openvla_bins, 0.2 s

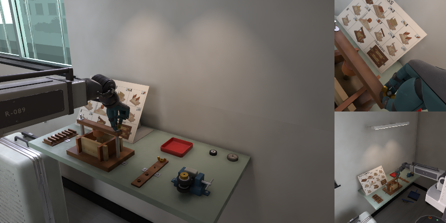R -211 61 1015, -2 93 36, 26 -34 90, 9, tips 13 35 121, 23 59 122, 6 59 123, -8 29 64, -17 31 57. Base. Camera 597, 2 -93 -36

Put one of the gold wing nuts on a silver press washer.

128 128 129 127 190 153 0 128 128 128 128 128 128 128 127 128 128 128 128 128 128 128 128 128 128
